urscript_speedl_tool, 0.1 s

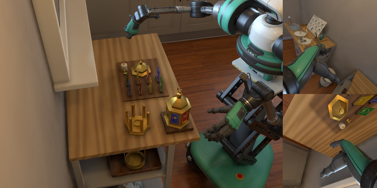R -76 1055 1671, -41 33 85, -13 90 -42, 96, tips 15 -12 123, 23 106 124, 6 106 125, -10 40 66, -21 39 60. L 241 906 784, -79 58 19, 25 3 97, 96, tips 15 12 123, 21 -106 124, 4 -106 125, -13 -107 122, -28 -104 102. Base. Camera 1298, 0 70 72, 100 1 0

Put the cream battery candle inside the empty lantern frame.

speedl(in_tool([0.033, 0.169, 0.000, -0.92, 0.79, 1.31]), a=5) # right
rq_move(0) # right
set_thumb([0.000, 0.000, 0.000]) # right
set_index([0.000, 0.000, 0.000]) # right
set_middle([0.000, 0.000, 0.000]) # right
set_ring([0.000, 0.000, 0.000]) # right
set_little([0.000, 0.000, 0.000]) # right
speedl(in_tool([0.000, 0.000, 0.000, 0.00, 0.00, 0.00]), a=5) # left
rq_move(0) # left
set_thumb([0.000, 0.000, 0.000]) # left
set_index([0.000, 0.000, 0.000]) # left
set_middle([0.000, 0.000, 0.000]) # left
set_ring([0.000, 0.000, 0.000]) # left
set_little([0.000, 0.000, 0.000]) # left
set_base([0.000, 0.000, 0.00])
